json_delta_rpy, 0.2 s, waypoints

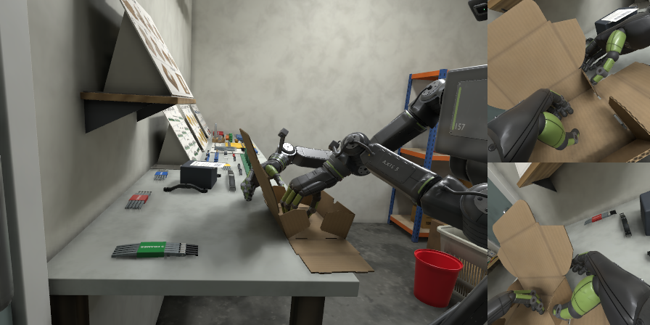R 599 -111 903, -10 91 -41, 99 6 -10, 76, tips 16 1 124, 21 92 126, 4 92 125, -13 93 121, -28 94 107. L 519 -22 868, 7 -16 -98, -100 -2 -7, 32, tips 15 -24 123, 21 -70 126, 4 -72 126, -12 -70 121, -27 -72 110. Base. Camera 722 729 1144, -7 -98 -19, -100 6 5

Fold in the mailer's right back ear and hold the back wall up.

{"right": {"position": {"x": 0.6, "y": 0.1, "z": -0.8}, "rotation": {"roll": 0.0, "pitch": 0.1, "yaw": -0.1}, "thumb": {"thumb_x": 0.0, "thumb_y": 0.1, "thumb_z": 0.0}, "index": {"index_x": -0.1, "index_y": -0.3, "index_z": -0.1}, "middle": {"middle_x": 0.0, "middle_y": 0.2, "middle_z": 0.0}, "ring": {"ring_x": 0.0, "ring_y": 0.2, "ring_z": 0.0}, "little": {"little_x": 0.0, "little_y": -0.5, "little_z": 0.3}}, "left": {"position": {"x": -7.2, "y": 1.9, "z": -20.5}, "rotation": {"roll": 0.6, "pitch": 1.0, "yaw": 0.0}, "grip": 0.59, "thumb": {"thumb_x": -3.0, "thumb_y": 24.4, "thumb_z": 0.3}, "index": {"index_x": 0.2, "index_y": -0.5, "index_z": 0.0}, "middle": {"middle_x": 0.0, "middle_y": 0.6, "middle_z": 0.1}, "ring": {"ring_x": 0.0, "ring_y": 0.2, "ring_z": -0.1}, "little": {"little_x": -0.1, "little_y": 0.2, "little_z": 0.0}}, "base": {"forward": 0.1, "left": 0.0, "turn_left": 0.0}}
